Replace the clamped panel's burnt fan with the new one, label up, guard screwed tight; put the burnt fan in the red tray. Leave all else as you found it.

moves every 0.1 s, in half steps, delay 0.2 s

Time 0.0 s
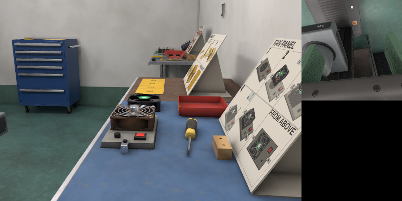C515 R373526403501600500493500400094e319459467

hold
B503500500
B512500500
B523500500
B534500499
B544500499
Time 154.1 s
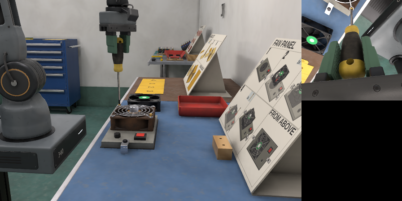C515 R476517458499600500425499434031e393459448

R500502500500482500500
R500504500500484500500
R500504500500484500500
R500502500500484500500
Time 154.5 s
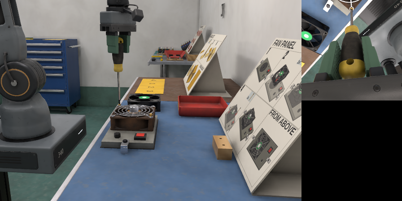C515 R477517458499600500434499425031e394459448

R500502500500484500500
R500504500500484500500
R500504500500482500500
R500502500500482500500
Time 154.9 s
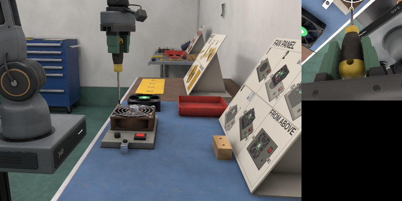C515 R476517458499600500443499418031e394459448

R500502500500484500500
R500504500500484500500
R500504500500484500500
R500502500500484500500
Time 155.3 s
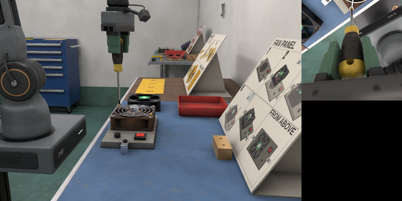C515 R476517458499600500454499411031e394459448

R500502500500484500500
R500502500500484500500
R500504500500484500500
R500504500500484500500
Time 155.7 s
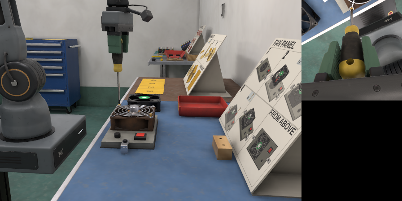C515 R476517458499600500465499406031e394459448

R504502499501484502500
R504502499501484502500
R500502500500484500500
R498504501499484498500
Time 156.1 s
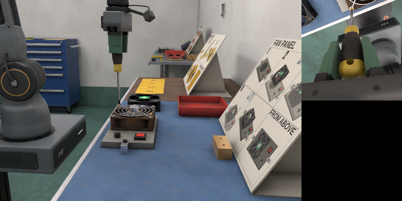C515 R477517458498600500476499403031e394459448

R500502500500482500500
R500502500500482500500
R500502500500484500500
R500502500500484500500
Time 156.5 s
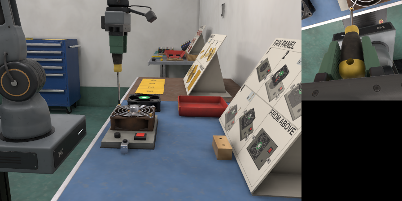C515 R477518458498600500489499401031e394459448

R500502500500484500500
R500504500500484500500
R500502500500484500500
R500502500500484500500
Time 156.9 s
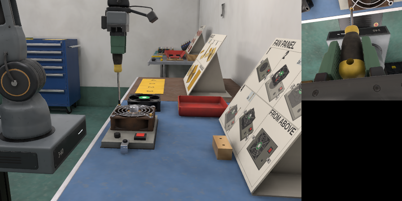C515 R477518458499600499501499400031e394459448

R500504500500484500500
R500502500500486500500
R504502499501490502500
R500502500500492500500
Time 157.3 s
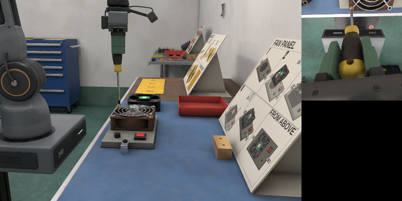C515 R477518458499600499512499401031e394459448

R500504500500494500500
R500502500500494500500
hold
R500504500500496500500
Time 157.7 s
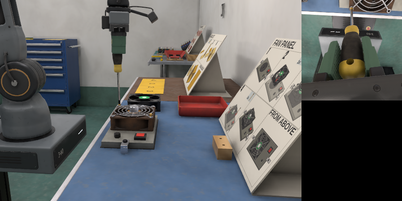C515 R477518458499600499519499402031e394459448

R500504500500494500500
R500502500500494500500
R500502500500494500500
R500502500500494500500
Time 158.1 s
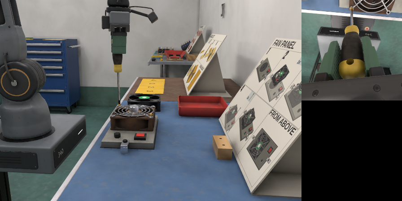C515 R477518458498600499522500403031e394459448

R500504500500494500500
R500504500500492500500
R500502500500488500500
R500502500500486500500
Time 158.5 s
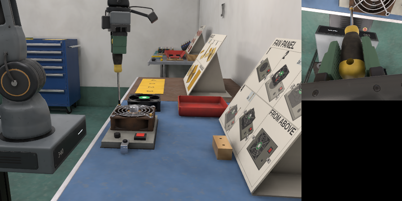C515 R477518458498600499527500404031e394459448

R500502500500484500500
R500504500500484500500
R500502500500484500500
R500502500500484500500
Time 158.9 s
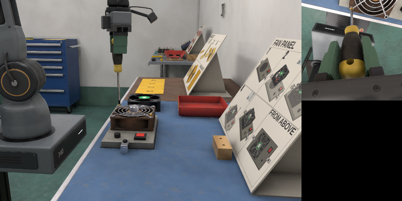C515 R477518458499600499536500407031e394459448

R500502500500484500500
R500504500500482500500
R500502500500482500500
R500502500500484500500
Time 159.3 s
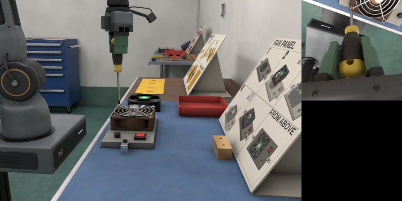C515 R477518459499600499547500412031e394459448

R500502500500484500500
R500502500500484500500
R504504499501484502500
R504502499501484502500
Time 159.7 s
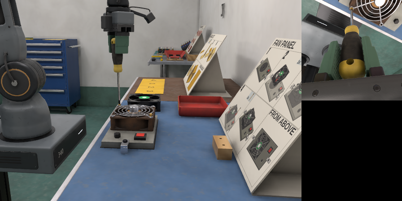C515 R477518459499600499558500418031e394459448

R500502500500484500500
R498502501499484498500
R500504500500482500500
R500504500500482500500
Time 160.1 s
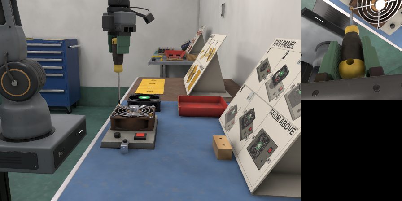C515 R477518459498600499567500426031e394459448

R500502500500484500500
R500502500500484500500
R500502500500484500500
R500504500500484500500
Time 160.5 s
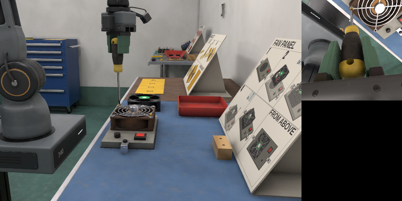C515 R477518459499600499576500435031e394459448

R500502500500484500500
R500502500500484500500
R500502500500484500500
R500502500500482500500
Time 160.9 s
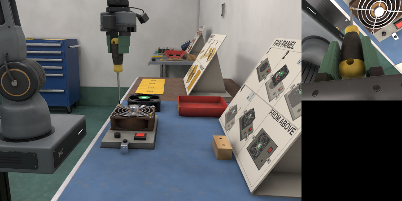C515 R477518459499600498583500444031e394459448

R500502500500482500500
R500504500500484500500
R500502500500484500500
R504502499501484502500
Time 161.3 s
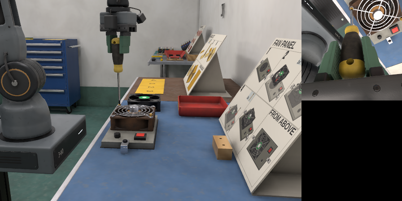C515 R477518459499600498589500455031e393459448

R500502500500484500500
R500502500500484500500
R500502500500484500500
R500504500500484500500
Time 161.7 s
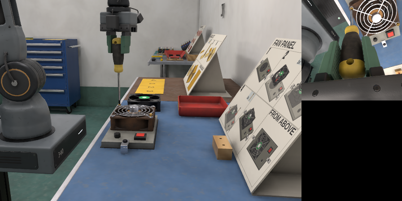C515 R477518459499600498594501466031e394459448

R500502500500484500500
R500502500500482500500
R500502500500484500500
R500504500500484500500
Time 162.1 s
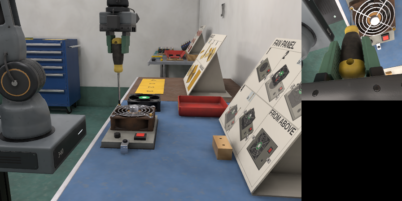C515 R477518459499600498598500478031e393459448

R500502500500484500500
R500502500500484500500
R500502500500484500500
R500502500500482500500
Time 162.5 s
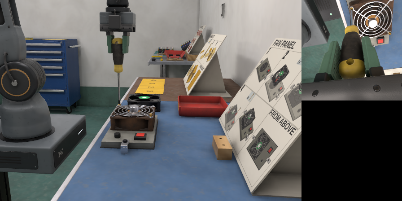C515 R477518459499600498599500490031e393459448

R504504499501484502500
R500502500500484500500
R500502500500484500500
R500502500500484500500
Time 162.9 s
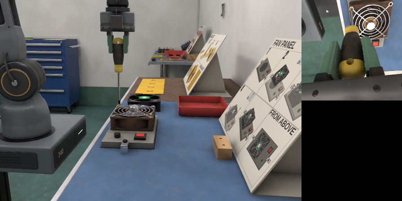C515 R477518459499600499600501502031e394459448

R500504500500484500500
R500504500500482500500
R500502500500484500500
R500502500500484500500
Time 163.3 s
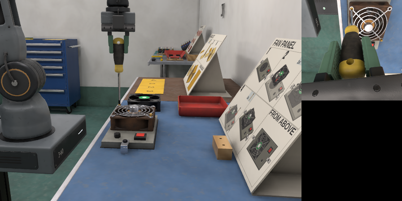C515 R477518459499600498599501514031e393459448

R500502500500484500500
R500502500500484500500
R500504500500484500500
R500504500500482500500
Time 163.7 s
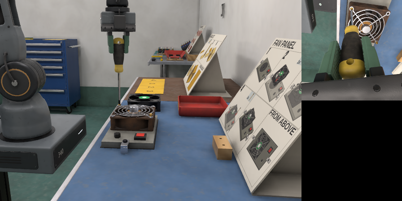C515 R476518459500600498597500526031e393459448

R500502500500482500500
R504502499501484502500
R500502500500484500500
R500504500500484500500
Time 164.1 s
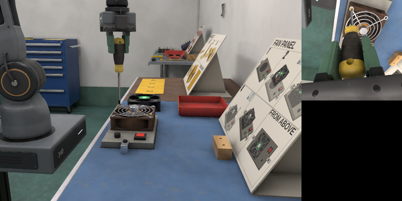C515 R476518459500600498592501538031e393459448

R500502500500484500500
R500502500500488500500
R500502500500494500500
hold
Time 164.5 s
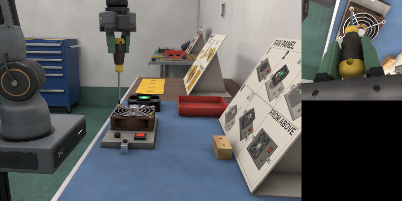C515 R476518459500600499587501549031e393459448

hold
R500498500
R500496500
hold
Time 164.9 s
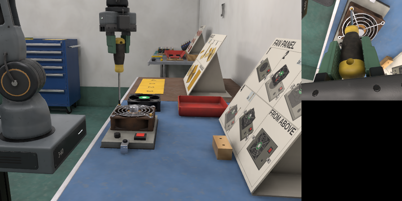C515 R476518459500600499586501551031e393459448

R500494500
hold
hold
hold
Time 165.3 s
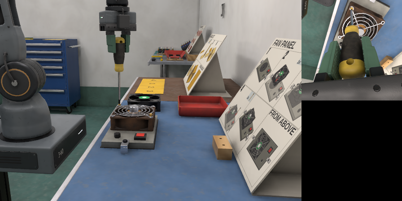C515 R476517459500600499586501551031e393459448

hold
R499498496502520499500
R499498496502554499500
R500500500500578500500
R501500502498586501500
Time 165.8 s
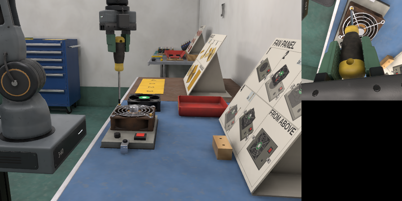C515 R476517459500600499589500546031e392459448

R501500502498588501500
R500500500500586500500
R500500500500586500500
R500498500500588500500
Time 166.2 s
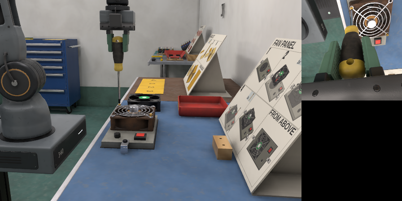C515 R477517459499600499599500487031e393459448

R500498500500588500500
R500500500500588500500
R499500498500588500500
R499500498500586500500
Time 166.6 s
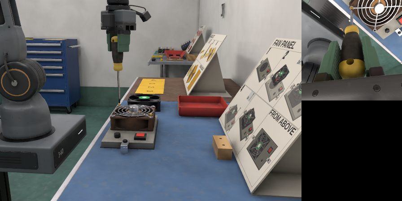C515 R477516458499600499571500429031e393459448

R500500500500586500500
R500500500500588500500
R500498500500588500500
R500498500500588500500
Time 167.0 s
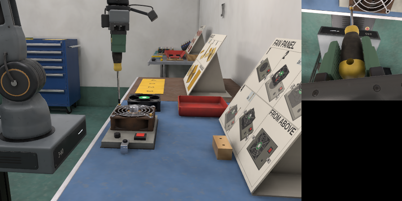C515 R477517458499600500513500401031e394459448

R497500503499568498500
R500500500500532500500
R500498500500508500500
hold
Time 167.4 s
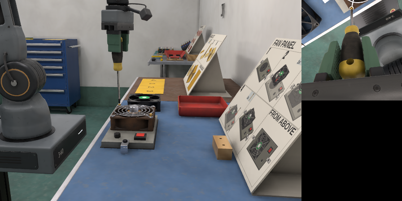C515 R476517458499600500455500411031e393459448

hold
R500500500500500500500
hold
hold
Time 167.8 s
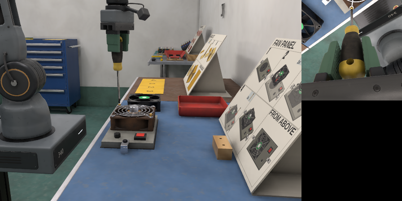C515 R476516458499600501452500413031e393459448

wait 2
R499502498
R499504498
R500506500
hold
R500504500
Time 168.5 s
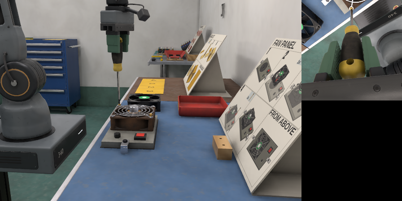C515 R476517458499600501452500413031e393459448

hold
R500506500
R500504500
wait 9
R502498499
R502496499
R500494500
R500494500
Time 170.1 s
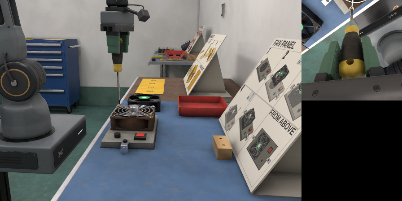C515 R476517458499600501452500412031e393459448

R500494500
hold
hold
hold
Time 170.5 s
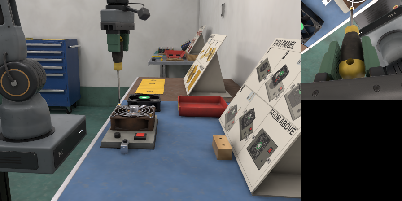C515 R476516458499600501452500413031e393459448

R500500500500518500500
R500500500500550500500
R500500500500572500500
R500500500500578500500
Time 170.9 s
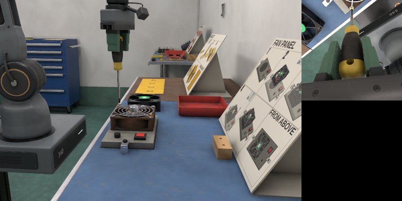C515 R476516458499600501443500418031e393459448

R500500500500560500500
R500500500500530500500
hold
hold
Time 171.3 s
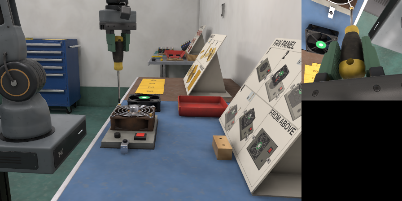C515 R476516458499600501412500453031e393459448

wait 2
R500500500
R500502500
R500504500
R500504500
R500504500
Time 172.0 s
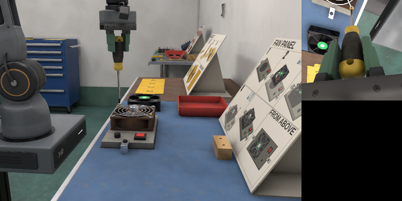C515 R476516458500600501411500454031e393459448

R500504500
R500504500
R500504500
R500506500
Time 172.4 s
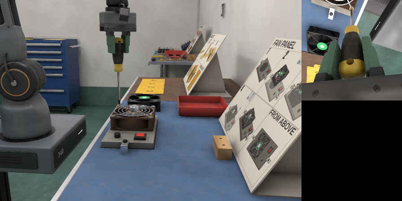C515 R476517458499600501411500454031e393459448

hold
hold
R500504500
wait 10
R502502499
hold
hold
R500500500
R500500500500498500500
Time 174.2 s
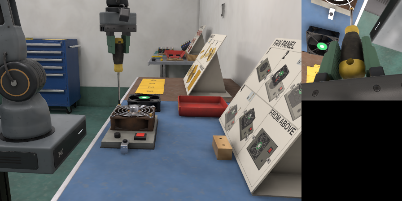C515 R476518458499600501411500454031e393459448

R500500500500494500500
R500500500500490500500
R500500500500488500500
R500500500500488500500
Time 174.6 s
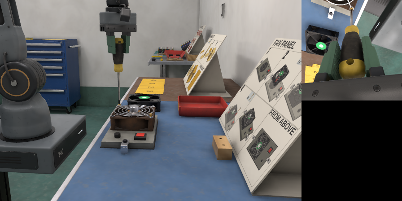C515 R476518458499600501412500452031e393459448

R500500500500488500500
R500500500500488500500
R500500500500488500500
R500502500500488500500
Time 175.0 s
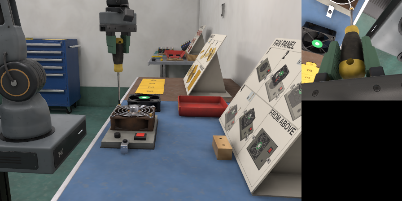C515 R476518458499600501417500444031e393459448

R500500500500488500500
R500500500500488500500
R500500500500490500500
R500502500500490500500
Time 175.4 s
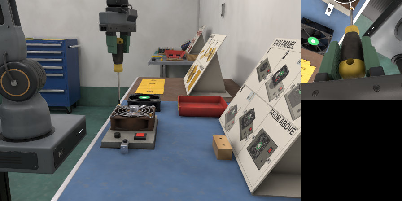C515 R476518458499600501423500437031e393459448

R500500500500488500500
R500500500500488500500
R500500500500488500500
R500500500500488500500
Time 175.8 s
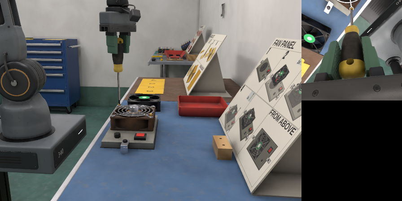C515 R476517458499600500428500430031e393459448

R500500500500488500500
R500502500500488500500
R500500500500490500500
R500500500500490500500
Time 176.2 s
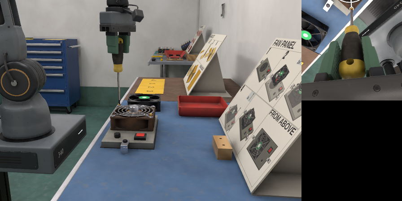C515 R476517458499600500435500424031e393459448

R500500500500488500500
R500500500500488500500
R500500500500488500500
R500500500500488500500
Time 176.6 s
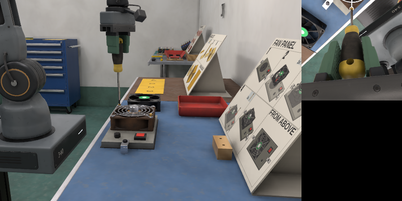C515 R476517458499600500441500419031e393459448

R500500500500488500500
R500500500500488500500
R500500500500490500500
R500502500500490500500
